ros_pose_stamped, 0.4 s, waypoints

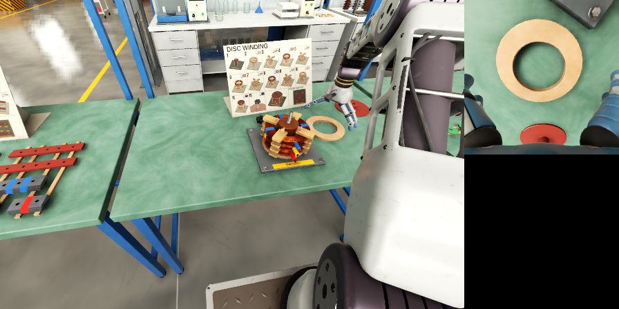R 887 -341 899, 0 0 -100, 87 50 0, 126, tips 18 -100 127, 18 102 129, -18 102 129, -18 -102 129. Base. Camera 294 176 1374, 68 -12 -72, -17 -99 0
pose: {position: {x: 0.8866, y: -0.3412, z: 0.8991}, orientation: {x: -0.500, y: -0.866, z: 0.002, w: 0.001}}
gripper: {position: 0.1261}
thumb: {thumb_x: 0.0183, thumb_y: -0.1001, thumb_z: 0.1275}
index: {index_x: 0.0184, index_y: 0.1021, index_z: 0.1288}
middle: {middle_x: -0.0184, middle_y: 0.1017, middle_z: 0.1293}
ring: {ring_x: -0.0184, ring_y: -0.1017, ring_z: 0.1291}
base: {forward: 0.0000, left: 0.0000, turn_left: 0.000}

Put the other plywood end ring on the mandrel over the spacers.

pose: {position: {x: 0.8796, y: -0.3356, z: 0.8694}, orientation: {x: -0.500, y: -0.866, z: 0.001, w: 0.001}}
thumb: {thumb_x: 0.0183, thumb_y: -0.1009, thumb_z: 0.1272}
index: {index_x: 0.0184, index_y: 0.1022, index_z: 0.1284}
middle: {middle_x: -0.0184, middle_y: 0.1025, middle_z: 0.1287}
ring: {ring_x: -0.0184, ring_y: -0.1021, ring_z: 0.1286}
base: {forward: 0.0001, left: -0.0006, turn_left: 0.000}
